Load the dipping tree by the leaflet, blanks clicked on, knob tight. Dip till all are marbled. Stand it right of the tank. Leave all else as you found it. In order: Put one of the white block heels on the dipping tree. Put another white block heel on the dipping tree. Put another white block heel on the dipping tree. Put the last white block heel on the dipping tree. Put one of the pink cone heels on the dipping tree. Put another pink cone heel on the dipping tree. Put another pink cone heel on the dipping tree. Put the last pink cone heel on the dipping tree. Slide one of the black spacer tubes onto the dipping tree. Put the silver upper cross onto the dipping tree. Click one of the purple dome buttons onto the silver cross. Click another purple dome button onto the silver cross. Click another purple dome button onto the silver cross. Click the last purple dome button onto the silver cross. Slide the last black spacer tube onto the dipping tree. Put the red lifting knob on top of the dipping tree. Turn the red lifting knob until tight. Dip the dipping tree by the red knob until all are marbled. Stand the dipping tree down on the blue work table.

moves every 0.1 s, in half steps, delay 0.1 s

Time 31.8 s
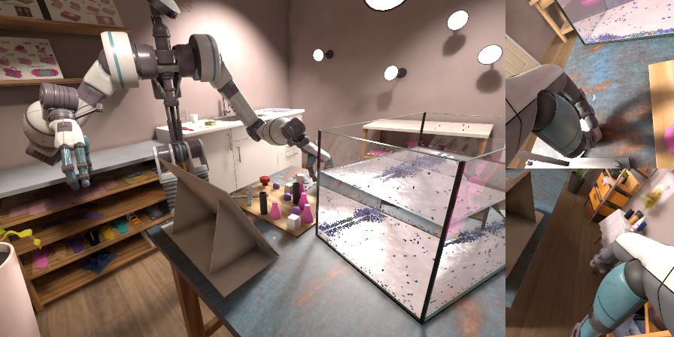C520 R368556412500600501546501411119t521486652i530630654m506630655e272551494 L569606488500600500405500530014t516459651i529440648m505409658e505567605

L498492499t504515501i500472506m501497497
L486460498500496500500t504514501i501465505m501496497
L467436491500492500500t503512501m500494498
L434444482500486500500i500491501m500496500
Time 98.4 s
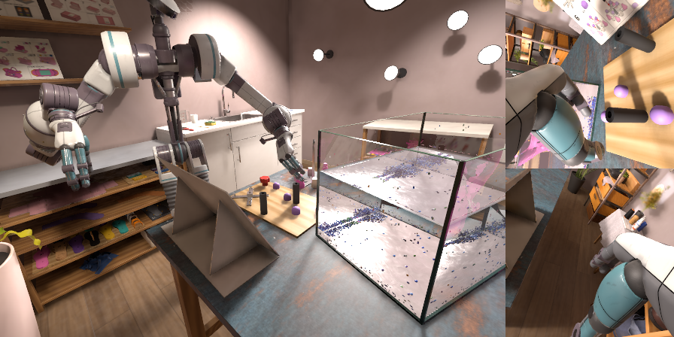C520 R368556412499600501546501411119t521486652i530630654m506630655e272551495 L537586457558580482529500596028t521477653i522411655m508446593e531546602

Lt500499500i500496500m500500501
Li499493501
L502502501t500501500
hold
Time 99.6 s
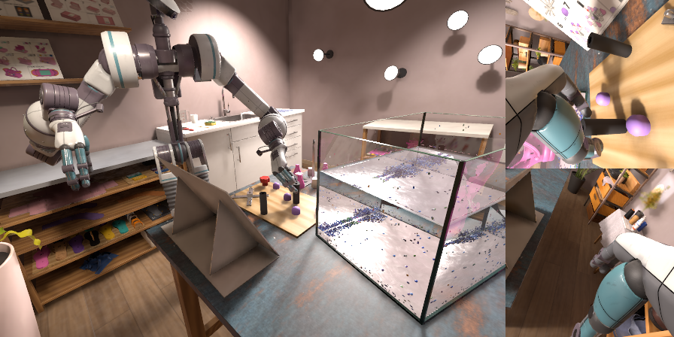C520 R368556412499600501546501411119t521486652i530630654m506630655e272551495 L536598456558579482529500596021t522471653i522413655m508446593e526551603

Lt500497500i501505500
L500500500t500497500i501505500
Lt500497500i500505500
Lt500496500i500505500
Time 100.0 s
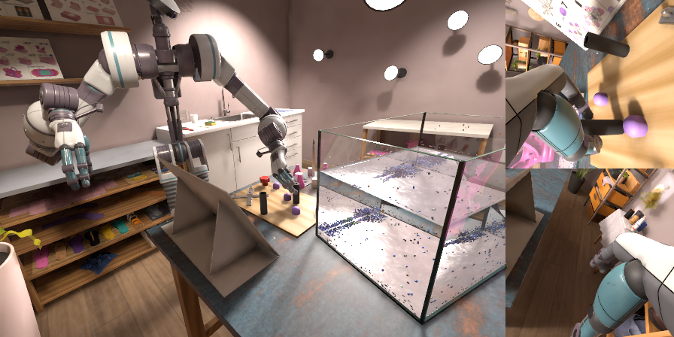C520 R368556412499600501546501411119t521486652i530630654m506630655e272551495 L536599456558579482530500596014t522467653i524419655m508446593e526551603

Li500505500
Lt499496500i500505500
Lt500493499i501508498m500500498
Lt502482495i503518494m500501496
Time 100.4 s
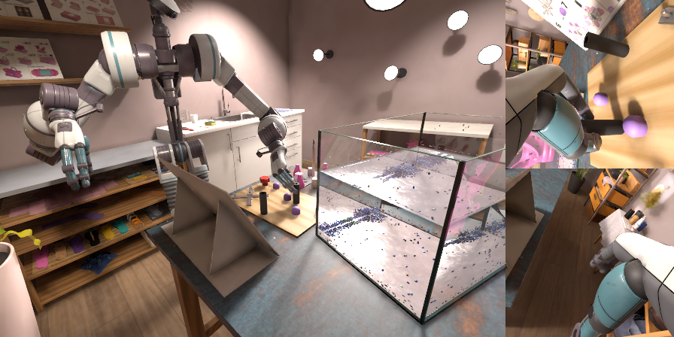C520 R368556412499600501546501411119t521486652i530630654m506630655e272551495 L536599456558579482530500596010t521465653i523423655m508446593e526551603

Lt503472490i505527489
Lt503472490m500500496
L502482501t503471490i505528489m500500496
L501440502m500500496
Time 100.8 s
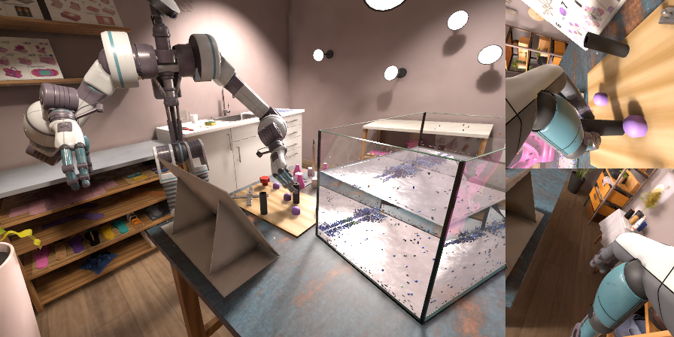C520 R368556412499600501546501411119t521486652i530630654m506630655e272551495 L536599456558579482530500596007t521463653i524424655m509446589e527551603

L505400504500502500500m500500496
L512386509500506500500e550446506
L522388518500510500500t506472490i502529488m500500496e557428518
L531394529500516500500
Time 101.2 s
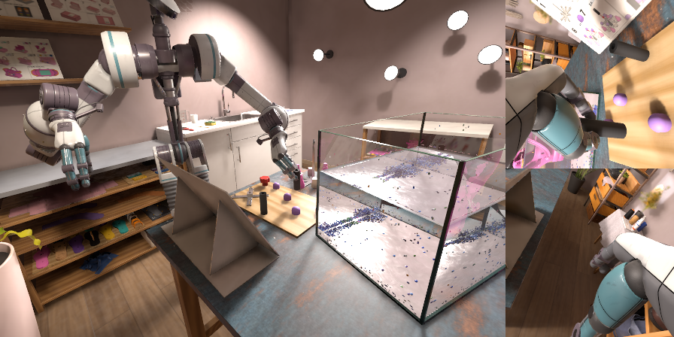C520 R368556412499600501546501411119t521486652i530630654m506630655e272551495 L538579457558579480532500595007t519462653i527424655m509446584e536540604

L543396539500520500500m500500496e563384548
L553408550502524501500e543392564
L554420554502528501500t508473491m500499498e524404571
L551434555500528500500e511414572
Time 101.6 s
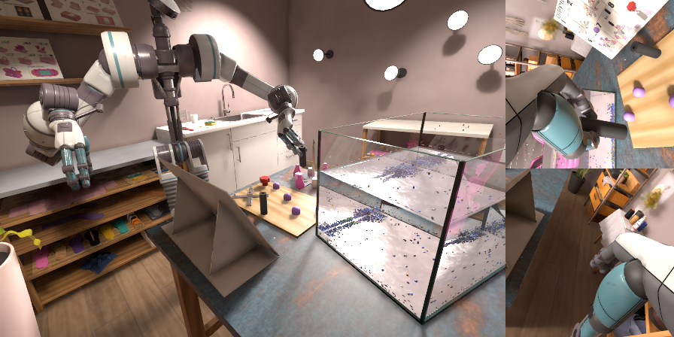C520 R368556412500600501546501411119t521486652i530630654m506630655e272551495 L547558466555579471547500589006t520462652i529424655m509446580e546517617

L549450557499524502500m500498499e500430566
L547456556500524500500e487458561
L544460560500526500500e471498554
L543466564502526501500t508472490e457540544
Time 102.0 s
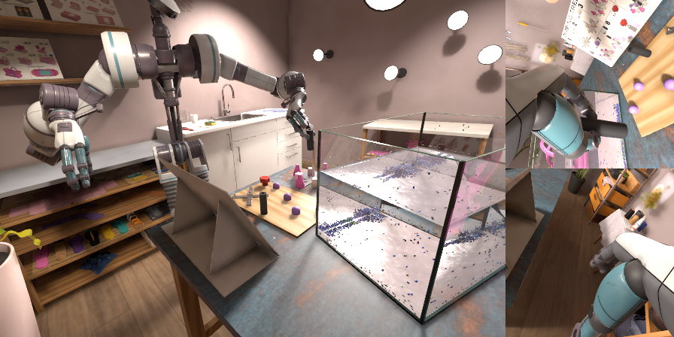C520 R368556412500600501546501411119t521486652i530630654m506630655e272551495 L556547477548579461563500578008t521462653i529424655m509444579e543509630

L541470576500528500500e448554540
L541470592500534500500e449542542
L537476606501538498500
L531482606502538499500
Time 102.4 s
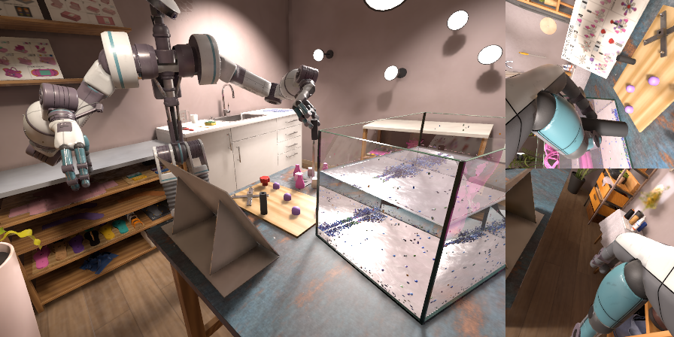C520 R368556412500600501546501411119t521486652i530630654m506630655e272551495 L563540494538578451579501561008t523462653i529424655m509444579e532519639

L523494589502534501500
L517508567502526501500t507472490
L510522540502514501500
L504532516
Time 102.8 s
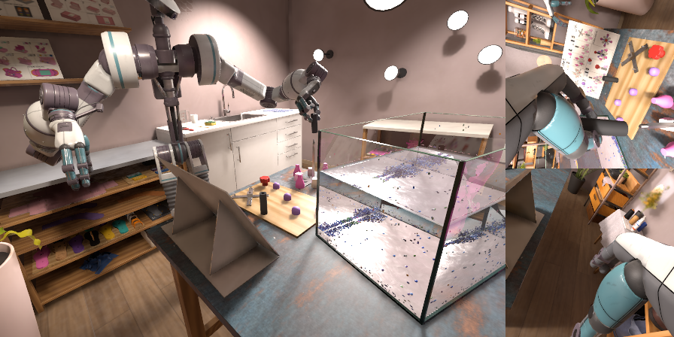C520 R368556412500600501546501411119t521486652i530630654m506630655e272551495 L567540510526578443591501542008t524463653i529424655m509444579e526523643

L501528502
L500514500502500501500
hold
hold
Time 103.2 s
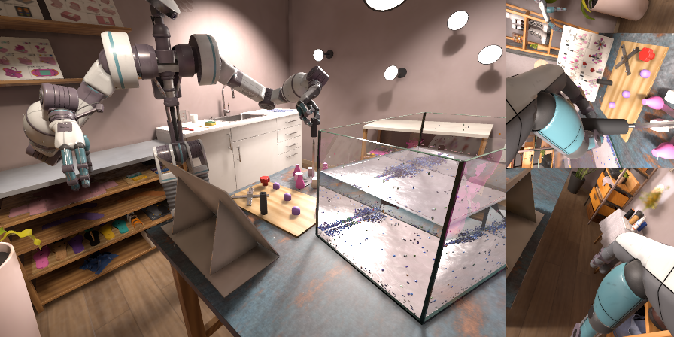C520 R368556412499600501546501411119t521486652i530630654m506630655e272551494 L567544511525579444591501541008t526463653i529424655m509444579e526524643

L502508499493500504500
L503516497486500506500
L503522497488500505500
L502518499e489512501
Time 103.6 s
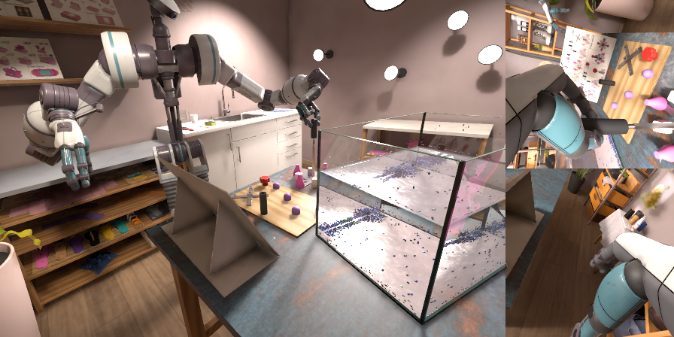C520 R368556412499600501546501411119t521486652i530630654m506630655e272551494 L568546511523576439591506541008t526463653i529424655m509444579e523528642

L500518500t506471490e497500503
L498516499
hold
L500502500
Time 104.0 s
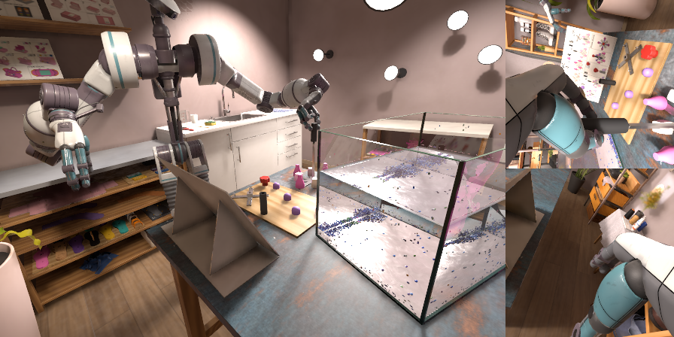C520 R368556412499600501546501411119t521486652i530630654m506630655e272551494 L568550510523575438591506541008t528463653i529424655m509444579e522529643

hold
hold
L509502505494500507500
L517506507491500512500
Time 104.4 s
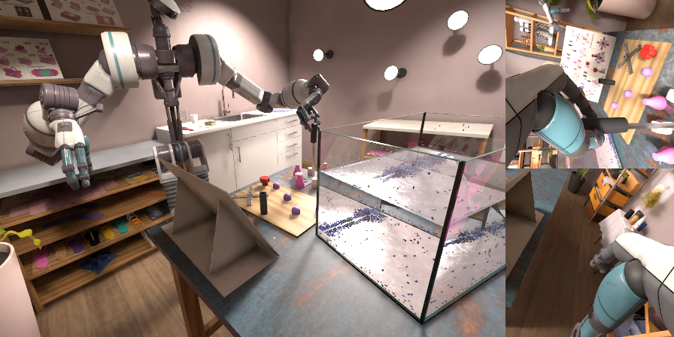C520 R368556412499600501546501411119t521486652i530630654m506630655e272551494 L568550510522575438591507541008t528463653i529424655m509444579e522530642

L515510506
L504512501
L495512496503500497500
L491512495504500493500
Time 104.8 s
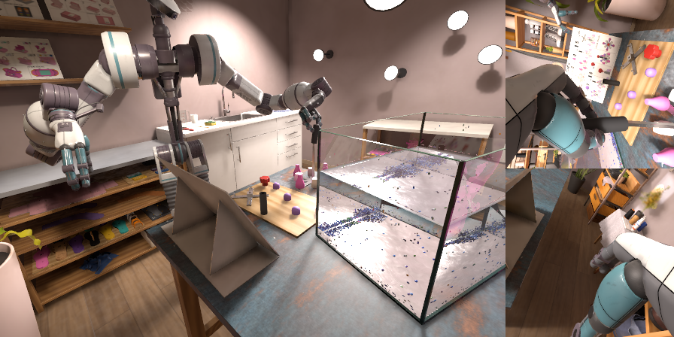C520 R368556412499600501546501411119t521486652i530630654m506630655e272551494 L570552511519574435590513541008t529463653i529424655m509444579e521532641

hold
hold
hold
hold
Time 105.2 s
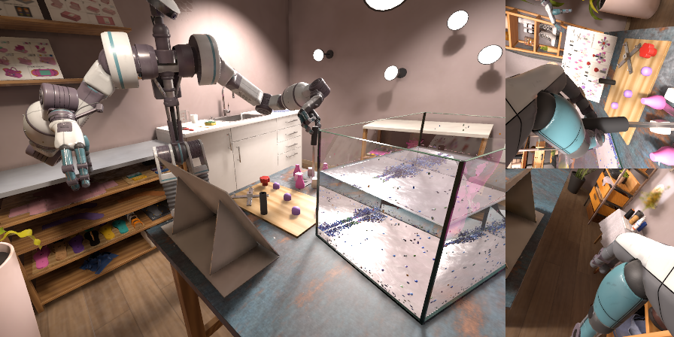C520 R368556412499600501546501411119t521486652i530630654m506630655e272551494 L569553511521574436591509541008t528463653i529424655m509444579e520531642

L494512498502500492500t502472490i500530487
L489528495504500485500
L491554495503500488500e483510508
L496578499t504472490i503528488e479520502
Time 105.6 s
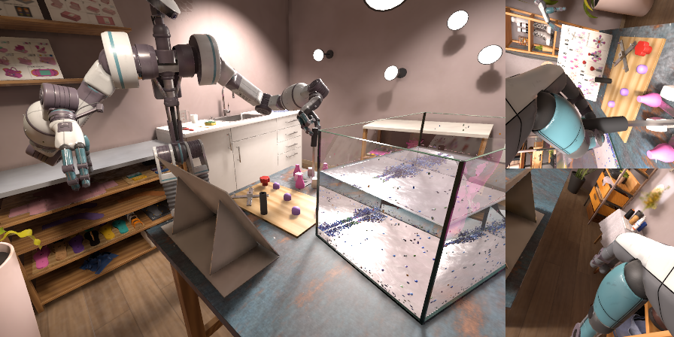C520 R368556412499600501546501411119t521486652i530630654m506630655e272551494 L568557510526574438591502541008t527463653i525424655m509444579e519532643

L498594499498500499500e476528498
L501600498
L501596498
L501594496
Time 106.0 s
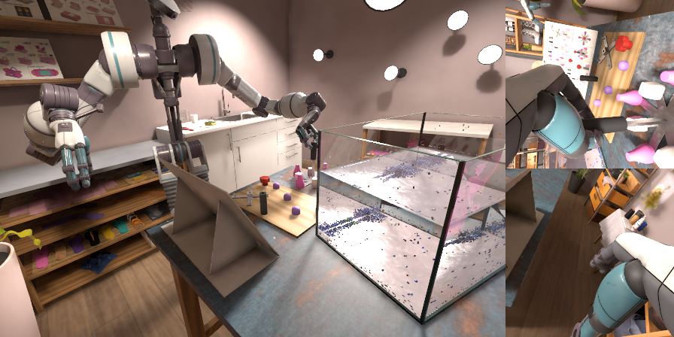C520 R368556413499600501546501411119t521486652i530630654m506630655e272551494 L567577511527573438591501541008t526462653i524424655m509444579e514538642

L503596497
L503592497t502479493i503522492
L501568496t501493498i501508498e489520487
L501542498t500501500i501500500
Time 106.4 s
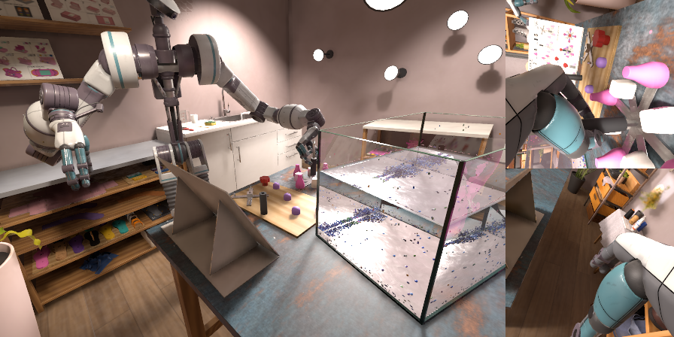C520 R368556412499600501546501411119t521486652i530630654m506630655e272551494 L568596510527573437591501541008t526462653i524424655m509444579e510545638

L502520499i500499500
Lt501500500
Lt501500500i500500499
Lt501503500i500498500
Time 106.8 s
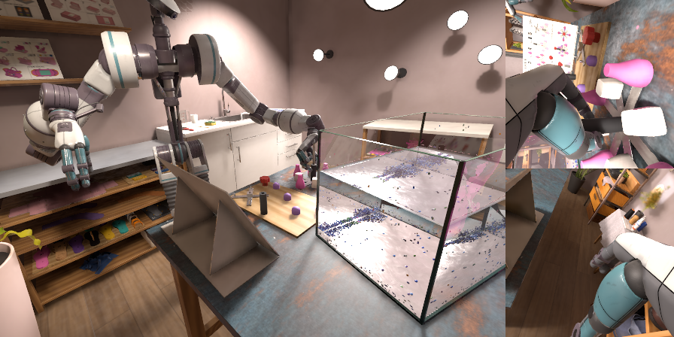C520 R368556412499600501546501411119t521486652i530630654m506630655e272551495 L568600510527573437591502541011t526464653i524421655m509444579e510545638

Lt499507500i499492500m500502503
L499494504t497504500i499495500m500501506
L491468518t497504500i499495499m500500507
L485442533502498501500t497504500i499496499m500500508
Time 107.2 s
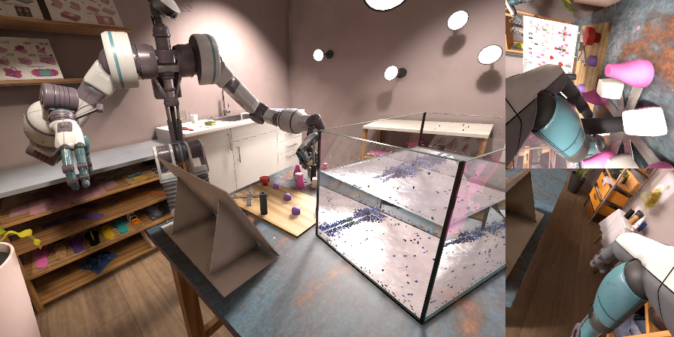C520 R368556412499600501546501411119t521486652i530630654m506630655e272551495 L567597512527573437591502541019t524470653i523415655m509445584e509544639

L481446530511490505500t497503500i499496500m500500503
L483466516520482510500m500500503
L484484506523476513500m500500503
L483490502525476515500
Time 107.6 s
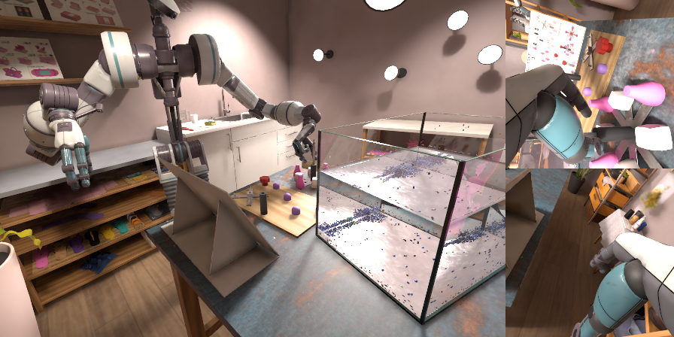C520 R368556412500600501546501411119t521486652i530630654m506630655e272551495 L564589517529582450586501552024t522472653i522411655m509445589e511537646

L475494499524476517500m500500503
L470494496522476518500m500500502
L462496494522474518500m500500502
L461496489521474520500
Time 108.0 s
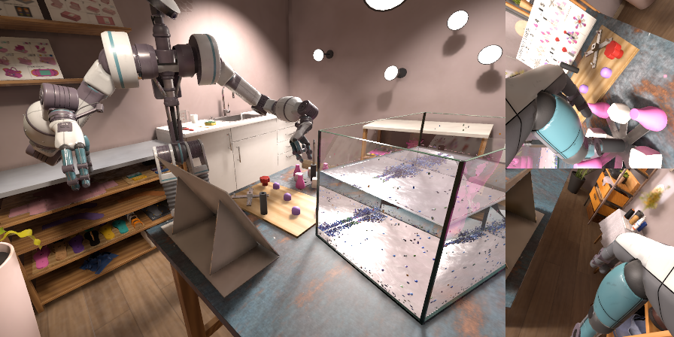C520 R368556412499600501546501411119t521486652i530630654m506630655e272551494 L557588517525592470575501567024t521473653i522411655m509446592e516531647

L457498482521476520500
L452500477519476522500
L448500471519476522500
L443500466516476523500
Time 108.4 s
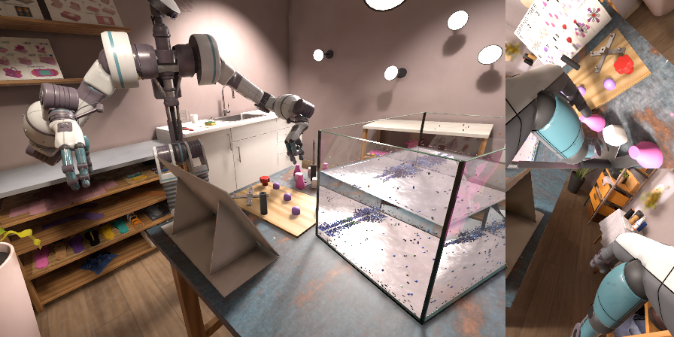C520 R368556412499600501546501411119t521486652i530630654m506630655e272551494 L547588513515598488561500579024t521473653i522411655m509446593e522528643

L438504462516474525500
L434506459514474525500
L430504452513476527500
L427506449512476526500
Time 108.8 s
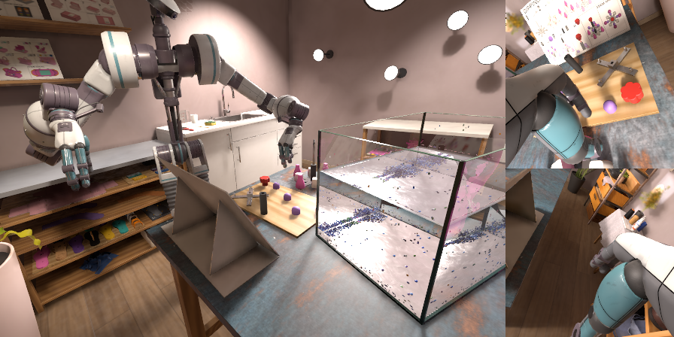C520 R368556412499600501546501411119t521486652i530630654m506630655e272551494 L532589505498600501545500589024t521473653i522411655m509446593e526532635

L422508443510474525500
L419510440509474527500
L416512437507474527500
L416516436507476527500e464572449
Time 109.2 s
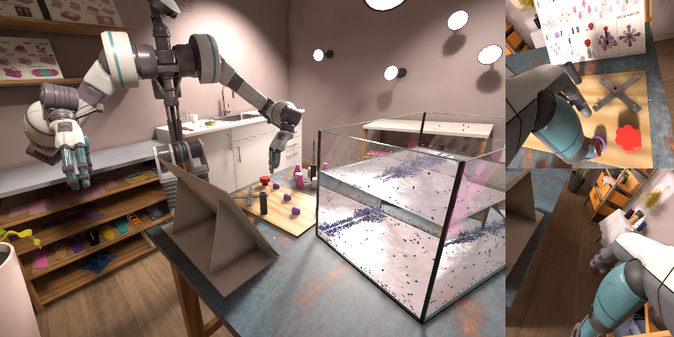C520 R368556412499600501546501411119t521486652i530630654m506630655e272551494 L514591492478597507527499596024t521473653i522411655m509446593e524542625

L416518436505476528500e454574450
L418522436503476528500e447570452
L424530444502478523500e445564460
L434538453501482519500e446556469
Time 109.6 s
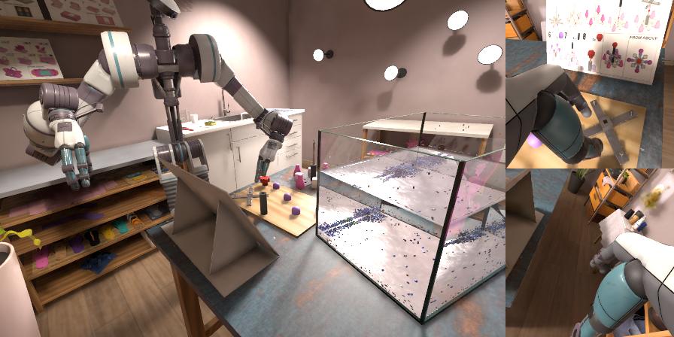C520 R368556412499600501546501411119t521486652i530630654m506630655e272551494 L496596479459591505511499599024t521473653i522411655m509446593e514557614

L460528472499490510500e463534484
hold
hold
L501504502
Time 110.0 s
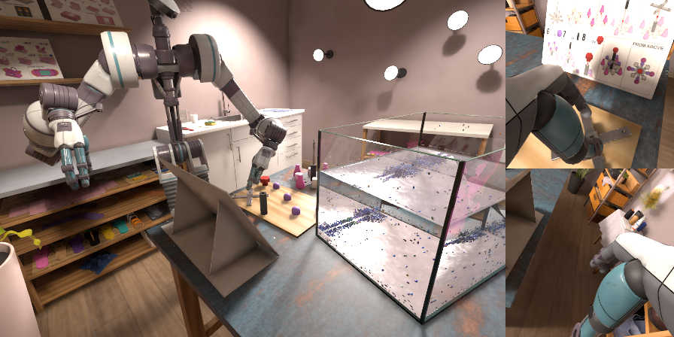C520 R368556412499600501546501411119t521486652i530630654m506630655e272551494 L491600475455589503506500600024t521473653i522411655m509446593e509561612

hold
hold
L501528498
L501554496500498500500t500499500i500502500
